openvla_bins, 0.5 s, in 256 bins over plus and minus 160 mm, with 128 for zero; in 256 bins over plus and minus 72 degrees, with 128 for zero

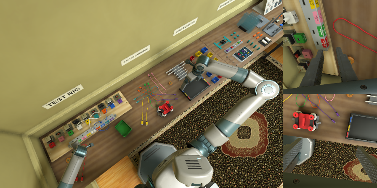R 356 -76 1071, 0 40 92, 81 -54 24, 128. L -510 429 1133, -46 22 86, 49 87 4, 30. Base. Camera 1353, 0 -40 -92

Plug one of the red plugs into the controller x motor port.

128 128 128 128 128 128 255 122 219 104 106 122 71 60 128 128 128
